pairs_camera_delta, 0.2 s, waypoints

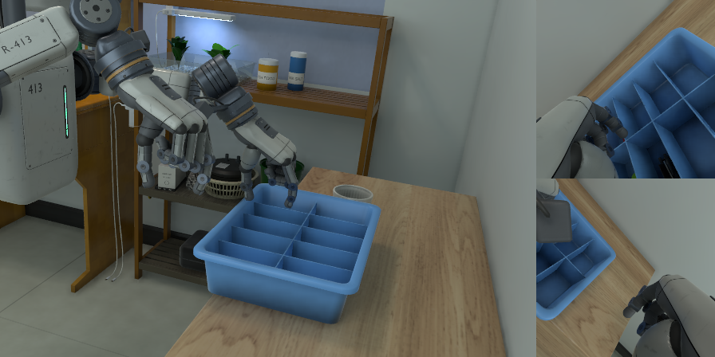R -123 3 669, -10 96 26, 99 13 -10, 33, tips 15 13 125, 15 80 125, 6 43 74, -10 40 66, -21 39 59. L 2 32 884, -4 90 43, -95 -16 25, 36, tips 15 -12 124, 15 -82 125, 7 -43 75, -9 -40 66, -22 -39 60. Camera 460, 9 -93 -35

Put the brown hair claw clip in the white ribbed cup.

R: position x=+0 y=+0 z=+0 grip=-1 thumb thumb_x=-1 thumb_y=-1 thumb_z=+0 index index_x=+0 index_y=+0 index_z=+0 middle middle_x=+0 middle_y=+0 middle_z=+0 ring ring_x=+0 ring_y=+0 ring_z=+0 little little_x=+0 little_y=+0 little_z=+0 | L: position x=+0 y=+5 z=+2 rotation rx=+1.0 ry=+0.2 rz=-0.4 grip=-1 thumb thumb_x=+1 thumb_y=+0 thumb_z=+0 index index_x=+0 index_y=+0 index_z=+0 middle middle_x=+0 middle_y=+0 middle_z=-1 ring ring_x=+0 ring_y=+0 ring_z=+0 little little_x=+0 little_y=+0 little_z=+0
